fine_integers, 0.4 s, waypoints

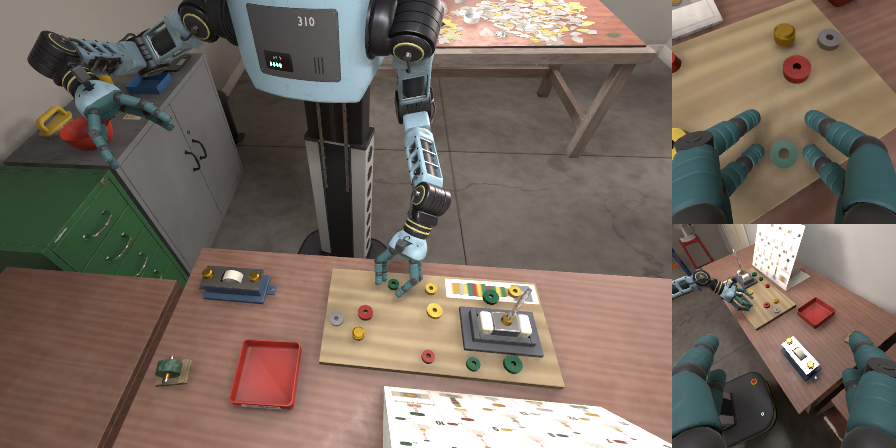R 388 -237 383, 24 80 -55, 92 -37 -12, 112, tips 19 -66 131, 19 66 131, -19 66 131, -19 -66 131. L 355 293 45, 63 -20 -75, -29 -96 1, 38, tips 19 26 132, 19 -29 132, -19 -27 132, -19 27 131. Base. Camera 784 346 775, -59 -26 -76, -34 94 -6
38806,-23651,38333,-19714,-12403,-9463,11170,1858,-6584,13116,1857,6569,13122,-1857,6569,13122,-1857,-6569,13122,35459,29258,4503,28129,-4121,10524,3835,1857,2587,13161,1857,-2868,13166,-1857,-2713,13169,-1857,2656,13146,0,0,0

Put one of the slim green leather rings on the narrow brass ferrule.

38770,-23645,38352,-19719,-12411,-9460,11170,1858,-6583,13116,1857,6567,13123,-1857,6567,13123,-1857,-6567,13123,35455,29254,4196,28151,-4119,10506,1907,1857,1718,13058,1857,-1782,13053,-1857,-1857,13092,-1857,1709,13048,-6,6,0
